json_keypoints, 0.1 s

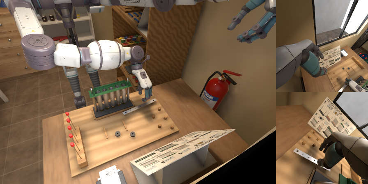R 588 294 145, 1 -10 -100, 100 9 0, 35, tips 21 30 153, 34 86 154, 9 86 154. L 809 542 595, -26 -47 -85, -96 20 18, 42, tips 22 -27 153, 30 -89 155, 6 -89 154. Base. Camera 1145 -17 807, -63 32 -71, 41 91 4
{"right": {"points": [586.9, 305.7, 264.0, 560.8, 291.7, 144.5, 615.7, 296.5, 144.6], "thumb": [21.1, 30.5, 153.0], "index": [33.8, 85.9, 154.4], "middle": [8.8, 86.0, 154.1]}, "left": {"points": [839.3, 597.7, 696.8, 778.6, 548.0, 600.7, 838.6, 535.3, 589.6], "thumb": [21.5, -26.5, 153.3], "index": [29.7, -89.3, 154.7], "middle": [6.0, -89.1, 154.3]}, "base": [0.0, 0.0, 0.000]}

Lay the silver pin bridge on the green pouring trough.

{"right": {"points": [583.7, 310.4, 217.0, 558.3, 297.1, 97.2, 613.8, 302.7, 97.8], "thumb": [21.2, 29.8, 153.0], "index": [33.8, 86.2, 154.3], "middle": [8.8, 86.2, 154.1]}, "left": {"points": [839.3, 597.5, 698.0, 778.7, 547.9, 602.0, 838.7, 535.1, 590.9], "thumb": [21.7, -26.3, 153.3], "index": [29.7, -88.8, 154.9], "middle": [6.0, -89.8, 155.0]}}
